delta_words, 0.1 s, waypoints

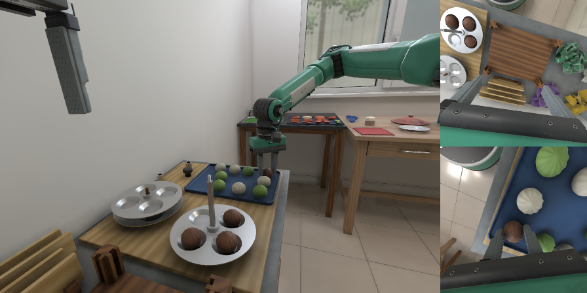R 145 304 642, 1 100 0, -97 1 -24, 37. L -156 12 145, 0 100 0, -27 0 -96, 110. Base. Camera 1164, -2 31 95, 100 5 0

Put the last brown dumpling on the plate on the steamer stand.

R up 6 near 1 tipaway 0 close 2 L right 0 tipaway 0 B500500500
